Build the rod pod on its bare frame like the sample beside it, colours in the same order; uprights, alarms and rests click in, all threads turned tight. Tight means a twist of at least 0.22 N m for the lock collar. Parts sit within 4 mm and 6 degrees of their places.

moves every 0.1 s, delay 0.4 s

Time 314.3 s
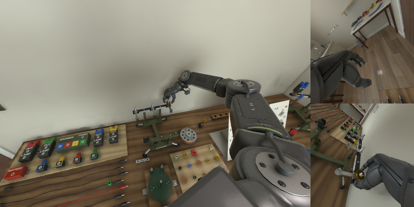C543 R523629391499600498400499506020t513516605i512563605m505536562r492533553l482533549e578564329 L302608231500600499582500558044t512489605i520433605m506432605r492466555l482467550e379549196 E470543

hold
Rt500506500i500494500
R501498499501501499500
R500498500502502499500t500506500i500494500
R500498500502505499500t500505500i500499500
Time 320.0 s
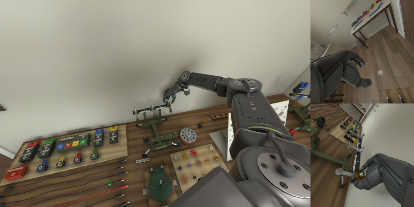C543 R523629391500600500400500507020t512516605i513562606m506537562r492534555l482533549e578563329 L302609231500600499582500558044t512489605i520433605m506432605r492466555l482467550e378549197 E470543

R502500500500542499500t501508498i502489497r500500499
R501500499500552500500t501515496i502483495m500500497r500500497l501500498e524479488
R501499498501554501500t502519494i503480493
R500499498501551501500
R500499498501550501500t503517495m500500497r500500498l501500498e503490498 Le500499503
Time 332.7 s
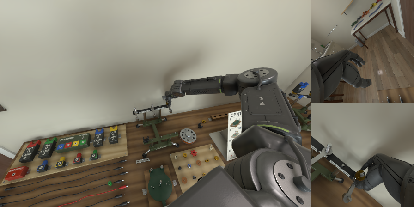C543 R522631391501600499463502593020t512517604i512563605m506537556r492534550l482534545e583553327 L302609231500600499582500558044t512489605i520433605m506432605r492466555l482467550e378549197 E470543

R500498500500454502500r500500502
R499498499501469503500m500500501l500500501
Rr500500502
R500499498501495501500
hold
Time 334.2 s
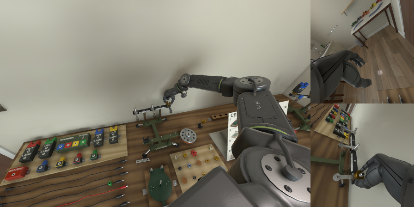C543 R523630391500600499405501531014t512520605i512557606m505537562r492534555l482533550e582560327 L302609231500600499582500558044t512489605i520433605m506432605r492466555l482467550e378549197 E470543

R500499499501550501500r500500498l501500498
R500499500501556500500m500500497r500500498l500500498
R500498500502561500500t506516496i501482494r500500498l500500498
R501498500502564500500
R500498500501565500500t506516495m500500498r500500498l500500498e461501520
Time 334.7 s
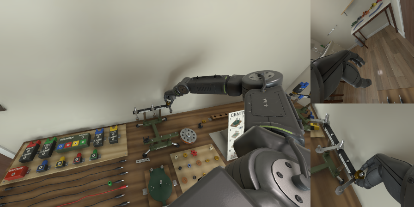C543 R523630391501600498441502581011t510523604i515556606m505537559r492534553l483533547e586554325 L302609231500600499582500558044t512489605i520433605m506432605r492466555l482467550e378549196 E470543

R500499499501566499500
R500499499500564499500m500500498r500500498l500501499e445492522
R500499498500547499500
R501498498500527499500e471491510
Rm500501499r500501499l500501499
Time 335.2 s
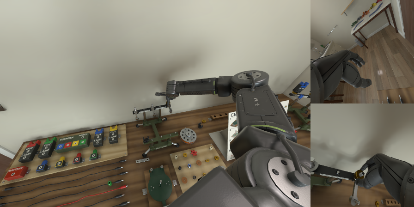C543 R523630391499600499522501598012t512522604i514556605m505537555r492534550l482533545e579556329 L302608231500600499582500558044t512489605i520433605m506432605r492466555l482467550e378549197 E470543

hold
hold
hold
Rm500500499r499501499
Rt503514496i501486495
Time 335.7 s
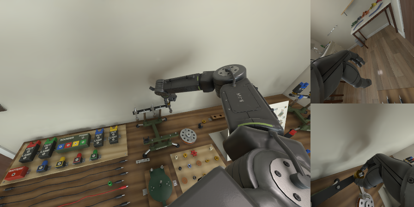C543 R523630391500600500567500574012t513522604i514556605m505537554r492535548l482534543e566554334 L302609231501600499582500558044t512489605i520433605m506432605r492466555l482467550e379549196 E470543

Rt501505499i500494499m501500500r500501500
R501499499500497500500t500499500i500501500m500500501r501499501
R501499499500481500500t500499500i501501500
R501499500500462500500t500499500i500502500
R502499499500447500500t500498500i500502500
R502499499500440501500t500496500i500503500
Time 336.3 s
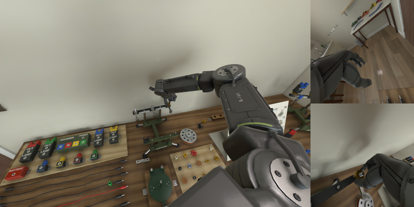C543 R523630391500600500567500574013t513521604i513556605m505538553r491536547l482535543e565554334 L302609231501600499582500558044t512489605i520433605m506432605r492466555l482467550e378549197 E470543

R502499499500437501500
R502500499500436501500m500499503r500500502l500500502
R501500499500438501500m500500505l500499503
R501500499500442501500i499501500m500500505r499499505l500498505e516505491
R501498500501448502500t499500500m500500505r499499503
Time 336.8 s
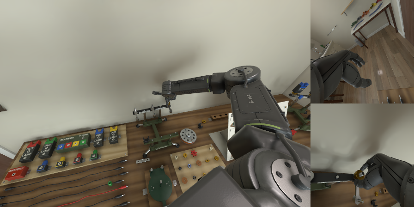C543 R523630391501600499523501597018t513518605i514560606m505538553r492535548l482535543e576554331 L302609231501600499582500558044t512489605i520433605m506432605r492466555l482467550e379549197 E470543

R502498501501453502500l500499503
R502498501501453502500r500500502
R501498501501450501500m500500501l501500501
R500498500501444502500m500500501r500500502l501500501
R499498499500442502500
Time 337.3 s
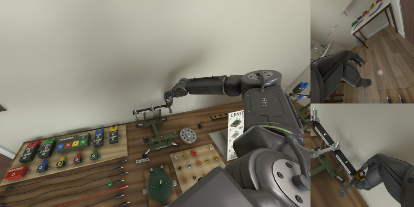C543 R523630390502600498442503581021t513516604i513562606m505537559r492534552l482533548e585555325 L302609231500600499582500558044t512489605i520433605m506432605r492466555l482467550e378549197 E470543

R499498498500455503500r500500501
R499499498
R500499498501490501500
hold
hold
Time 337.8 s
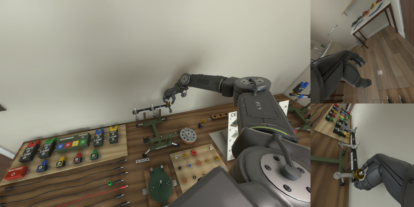C543 R523630391502600499403502523021t512516604i513562606m505537562r492534555l482533550e580562328 L302608231500600499582500558044t512489605i520433605m506432605r492466555l482467550e378549197 E470543

R501499499500500500500
hold
hold
R500500500t500505500i500494500
R500500500500501500500
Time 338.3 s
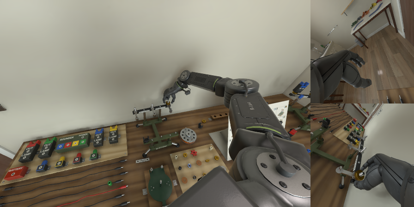C543 R523629391500600500400500500021t512516604i513562606m505537562r492534555l482533550e576564330 L302608231500600499582500558044t512489605i520433605m506432605r492466555l482467550e378549196 E470543

Rt500505500i500494500
R500500499500505500500t500504500i500498500
R500501499500523499500t500503499i500494498e515489493
R501501500500543499500t501510498i501488497m500500499r500500499l500500499
R502500499500555499500t502517495i503483494m500500497r500500497l500500498
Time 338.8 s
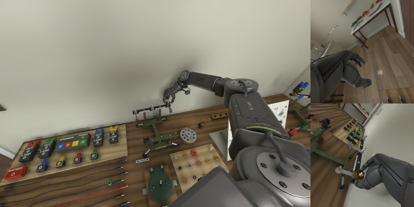C543 R523629391500600500400500500016t512519604i513559606m505537562r492534555l482533550e576564330 L302608231500600499582500558044t512489605i520433605m506432605r492466555l482467550e378549196 E470543

R502499498501556501500t503518495i503482495
R501499498501553501500i502482494m500500497r500500498l501500498
R499499498501550502500m500500497r500500498l501501498
R499500498500553501500r500500498
R499499499501559501500m500500497r500500498l500500498
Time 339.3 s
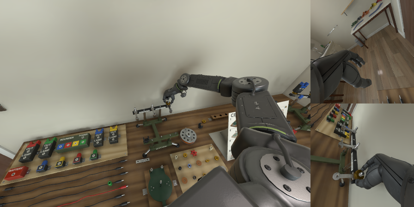C543 R523630391502600499407503537012t512521604i513556605m505537561r492534554l482533549e582560327 L302609231501600499582500558044t512489605i520433605m506432605r492466555l482467550e378549197 E470543

R500499500502565500500
R500498500502569500500t505517495m500500498r500500498l500500498
R500498500502570499500e459504520
R500499500501570499500t505517495m500501498r500501498e451501521
R500499500501557499500
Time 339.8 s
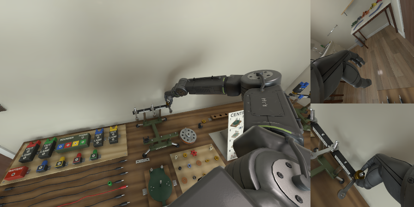C543 R523630391501600498457503590012t510522604i512556605m505537556r492534551l483533546e584554326 L302609231500600499582500558044t512489605i520433605m506432605r492466555l482467550e378549197 E470543

R500499499501536499500e469498511
hold
hold
hold
hold
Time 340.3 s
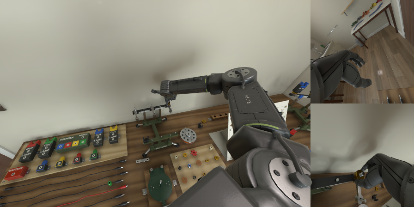C543 R522630391499600499548501588012t511522604i512556605m505538553r492534548l482533544e571555333 L302609231500600499582500558044t512489605i520433605m506432605r492466555l482467550e378549197 E470543

R500499499
Ri503483495r500501499
Rt502508498i501492498r500501500
R500499499500499500500t500499500i500499500r500499500
R500499499500485500500i500501500r500499500
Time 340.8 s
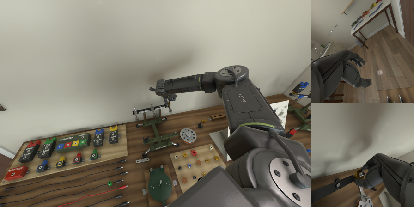C543 R522630391500600500560500580012t512522604i512556605m505538553r492534548l482533544e567555334 L302608231500600499582500558044t512489605i520433605m506432605r492466555l482467550e378549196 E470543

R501499499500464500500t500498500i500501500
R501499499499444500500t500498500i500501500
R502499498500434500500t500496500i500502500e542496482 Le500499503
R503499498500432501500t500496500i500503500
R503500498500433501500t500498500m500499502r500500501l500500501
R502500499500437501500t501499500m500499504r500500503l500499502
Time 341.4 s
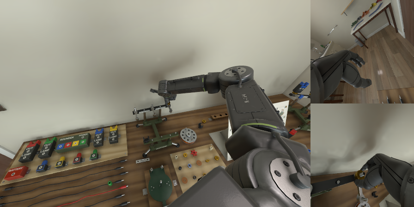C543 R522630391500600500541500591016t512520604i512559606m505538553r492534548l482533544e570555333 L302609231501600499582500558044t512489605i520433605m506432605r492466555l482467550e379549196 E470543

R502499501501443501500m500499504l500500501
R501498502501447502500m500500505r500499502l500500501e504513498 Le500499502
R502498502501449502500m500500504r500500502l500500501
R501499501500447502500m500500504l500501503
R501499500500441502500m500500502r500500502l500500503
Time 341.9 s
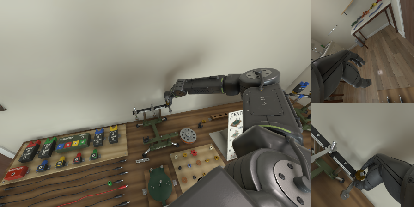C543 R522630391502600498451503587020t512517604i512562606m505537556r492534550l482533545e584553326 L302608231500600499582500558044t512489605i520433605m506432605r492466555l482467550e378548197 E470543

R499498499500441503500m500500502
R498498498501457503500r500500502
Rl500500501
R500499498501492501500r499500502l500500501
hold
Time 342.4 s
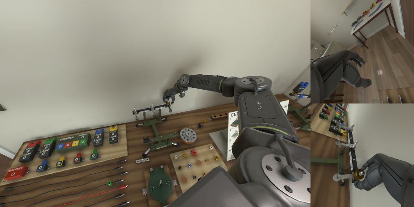C543 R523630392502600499404503529020t512516604i512562606m505537561r492533553l482533548e582560327 L302608231500600499582500558044t512489605i520433605m506432605r492466555l482467550e378548197 E470543

hold
Rt500501500i500497499
R501500499500501499500t500504500i500493499
Ri500494500
R502499498500505500500t500504500
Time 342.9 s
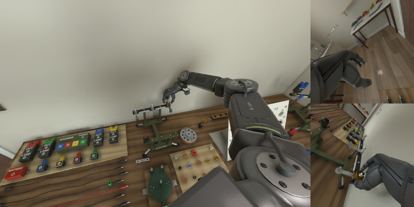C543 R522630391500600500400500501020t512516604i512562606m506537562r491533555l482533550e576564330 L302608231500600499582500558044t512489605i520433605m506432605r492466555l482467550e378548197 E470543

R502499499500523500500t500501500i500501500
R503500499500544499500t500505499i501494498
R502500499500555499500t501512497i502487496m500500498r500501498l501500498e528478486
R501499498501556501500t502517495i503482494m500500497r500500497 Le500503501
R500498498501552502500
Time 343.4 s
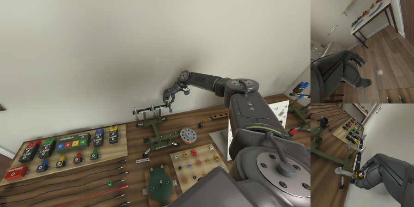C543 R523630391500600500400500504015t512520604i512557606m506537562r491533555l482533550e576564329 L302608231501600499582500558044t512489605i520433605m506432605r492466555l482467550e379548197 E470543

R500499498501550502500m500500497r500500498l501500498e505490496
R500498498501553501500t503515496r500500498
R500498499501559500500t504515496m500500497r500500498l500500498
R500498500502565500500r500500498l500500498
R500498500502569499500e470504516
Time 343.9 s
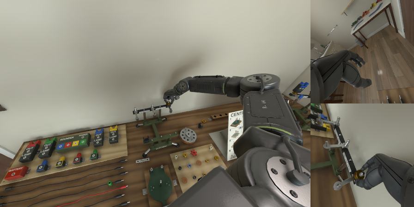C543 R523630391501600499428502569012t511522604i513556605m506537559r491533553l482533548e585557325 L302608231500600499582500558044t512489605i520433605m506432605r492466555l482467550e378549197 E470543

R500498500502570499500t504515496i502482495m500500498r500501498l500501498e458501521
R500498499501570499500e447497524
R500498499501556499500e453494519
R500498499501535498500i503483495m500501498r500501499l500501499
hold
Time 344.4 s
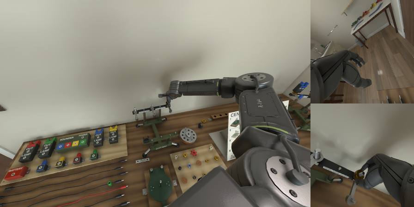C543 R523630391500600498505502600012t512522604i513556605m506537556r492533550l482533545e582558327 L302609231500600499582500558044t512489605i520433605m506432605r492466555l482467550e378549196 E470543

hold
hold
Rr500501499
hold
Rt504515496i501484495
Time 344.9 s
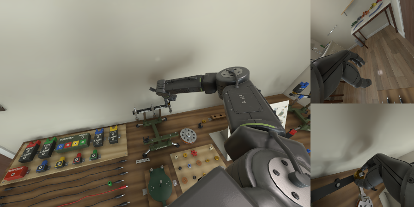C543 R523630391500600500560500580012t512522604i513556605m506538553r492535548l482535543e568556333 L302609231500600499582500558044t512489605i520433605m506432605r492466555l482467550e379549196 E470543

Rt502507499i500492498
Rt500499500i501500500r500499500e497497501
R501499499500486500500i501501500
R501499499500464500500t500499500i501501500
R501499499500445501500t500498500i500501500e539495486
R502499499500434501500t500496500i501503500
